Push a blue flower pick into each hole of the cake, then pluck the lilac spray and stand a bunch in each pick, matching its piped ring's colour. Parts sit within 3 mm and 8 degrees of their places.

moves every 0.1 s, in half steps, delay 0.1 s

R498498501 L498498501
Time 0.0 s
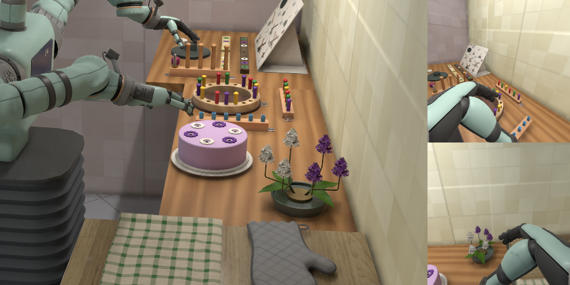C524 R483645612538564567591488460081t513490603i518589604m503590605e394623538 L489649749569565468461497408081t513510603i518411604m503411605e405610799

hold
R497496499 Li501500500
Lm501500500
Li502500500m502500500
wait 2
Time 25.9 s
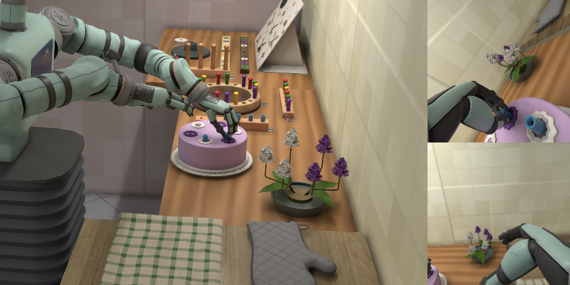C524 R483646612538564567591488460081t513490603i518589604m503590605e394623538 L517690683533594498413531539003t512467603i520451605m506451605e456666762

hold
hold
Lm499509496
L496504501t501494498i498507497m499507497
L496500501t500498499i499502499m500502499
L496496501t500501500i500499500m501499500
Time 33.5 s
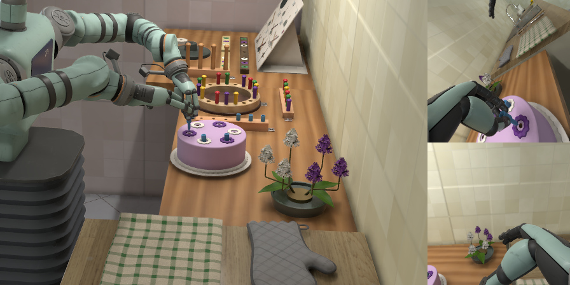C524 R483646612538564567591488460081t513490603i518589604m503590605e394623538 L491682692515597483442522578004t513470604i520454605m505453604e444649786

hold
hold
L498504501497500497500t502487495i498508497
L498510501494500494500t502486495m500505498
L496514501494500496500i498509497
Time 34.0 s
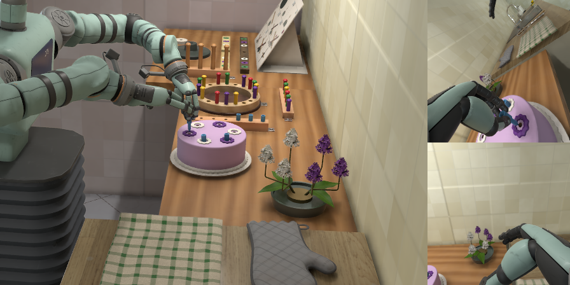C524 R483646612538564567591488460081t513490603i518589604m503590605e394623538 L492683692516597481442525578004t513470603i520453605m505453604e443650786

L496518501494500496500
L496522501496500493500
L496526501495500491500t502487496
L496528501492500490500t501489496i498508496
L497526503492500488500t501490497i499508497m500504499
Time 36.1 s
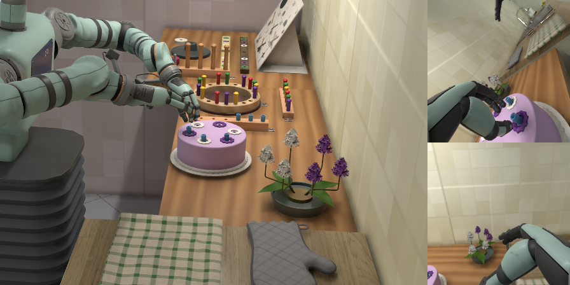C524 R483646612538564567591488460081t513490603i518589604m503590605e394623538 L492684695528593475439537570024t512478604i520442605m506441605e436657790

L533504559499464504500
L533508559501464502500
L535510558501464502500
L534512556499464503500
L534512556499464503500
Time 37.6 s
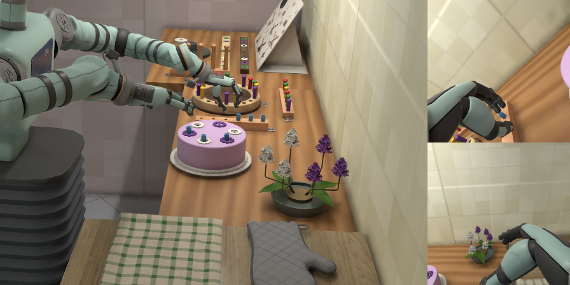C524 R483645612538564567591488460081t513490603i518589604m503590605e394623538 L521693741529596504405529485024t513479604i520442605m506442605e434663789

L526526546501466502500
L521534535501470502500
L510534518501482502500
L501528504
L497514499
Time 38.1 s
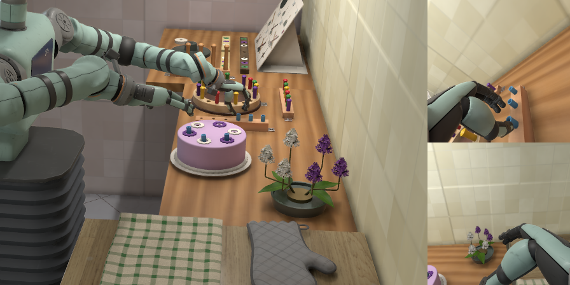C524 R483646612538564567591488460081t513490603i518589604m503590605e394623538 L528701753523597511413526457024t513479604i520442605m506442605e438668783

L496502501
hold
hold
L500498500t500497500i500502500m500502500
L500500500t500494500i500507500m500508500
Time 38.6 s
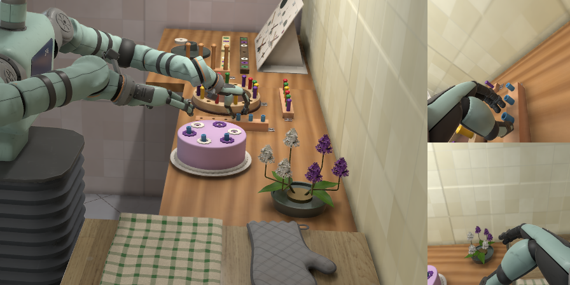C524 R483645612538564567591488460081t513490603i518589604m503590605e394623538 L528704753523597512414526457024t513479604i520442605m506442605e438669783

L497502499i500510500m500510500
Lt500495500i500504500m500505500
Lt500496500i500505500m500504500
Lt500496500
Lt500497499i500502499m499502499
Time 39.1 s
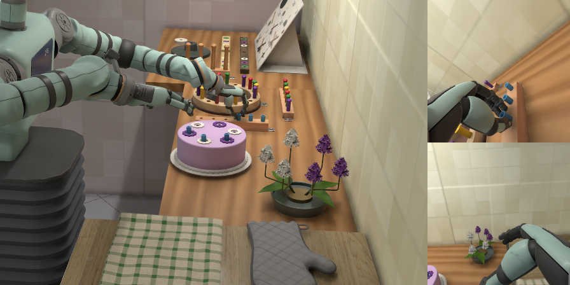C524 R483645612538564567591488460081t513490603i518589604m503590605e394623538 L528704753523597512414526457009t513472605i520450605m506450605e438669783

Lt501494498i499502499m499503499
Lt501493497i499502499m499504498
L498492501t501493497
L498478501t500492498i500505499m500505499
L497464499
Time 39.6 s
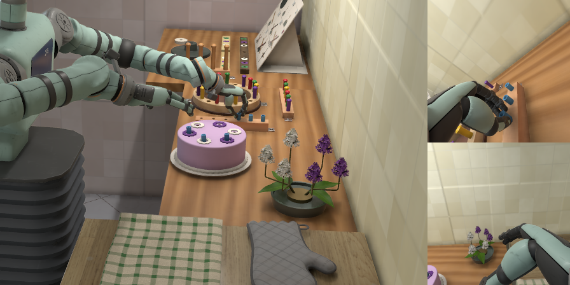C524 R483646612538564567591488460081t513490603i518589604m503590605e394623538 L528704753523597512414526457006t513470604i519451605m505452605e438669783

L495450487500506500500m500504498e510476505
L495442468501514502500t500491498m500505498
L493446441503520503500
L489456417503526503500t500492498
L487466405501528504500t499494498i499503499m500504499
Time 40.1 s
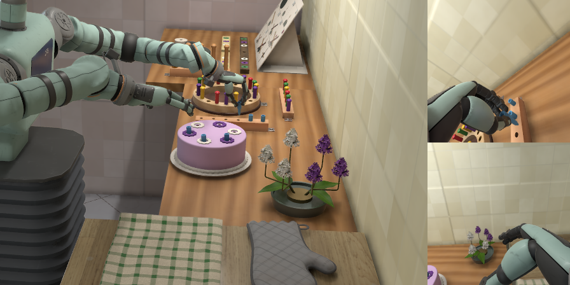C524 R483645612538564567591488460081t513490603i518589604m503590605e394623538 L527692746523597511410525465005t513470605i520453605m505452605e441664783

L488470403501528504500t499495498i499502499m500503498
L488470403501528504500t499496499m500503499
L488470403501528504500t499496499i500501500m500502499e538492462
L488472405501528504500t500495498e537488460
L489472406501528504500t500493498i500502500m500503499
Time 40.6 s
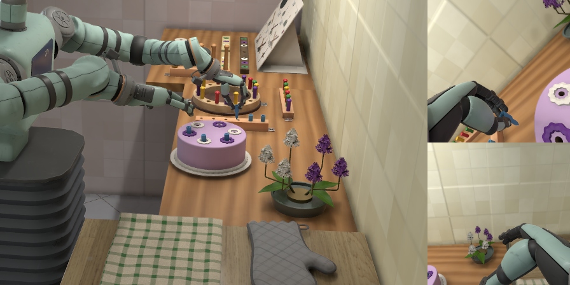C524 R483646612538564567591488460081t513490603i518589604m503590605e394623538 L524683716522597507403522493006t512472605i520453605m505452605e450664774

L489476413501526502500t500494498
L489486425501522502500
L491502450501516502500
L495512472498512501500t500496499
L496510489498506501500
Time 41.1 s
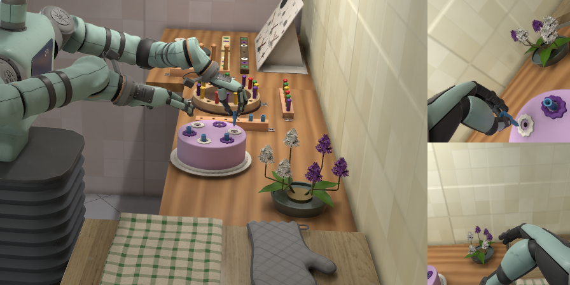C524 R483646612538564567591488460081t513490603i518589604m503590605e394623538 L522681697521598504403520513006t513471604i520453606m506452606e457662763

hold
Lt500496499i499501499
Lm500502499
Lt500497499
L497502503498500494500t500495499m500503499
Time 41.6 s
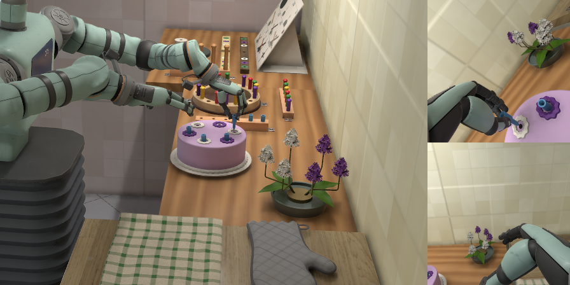C524 R483646612538564567591488460081t513490603i518589604m503590605e394623538 L522682696520598503403520515007t513471605i520453605m506452606e457663762

L498510505495500491500t500493498i500502499m499504498
L497514503497502492500t501491498i500503500
L496518501502502495500
L496522499506500494500i499503499m500504498
L497524497508500493500t500495498
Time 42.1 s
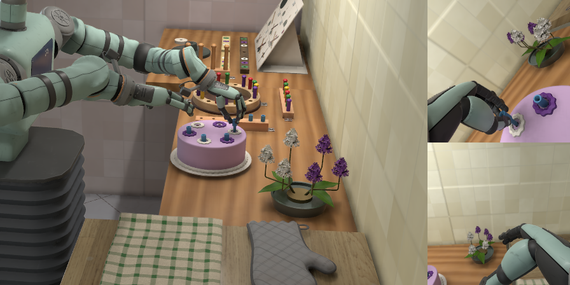C524 R483645612538564567591488460081t513490603i518589604m503590605e394623538 L522686696526596503405526516005t513470605i520453606m505452605e455666764

L497526499511500494500t500497499i499502499m500503499
L498524501511500494500t499497499
L498516501507500496500t500495499
Lt500494498i500503499m500504498
Lm500505498
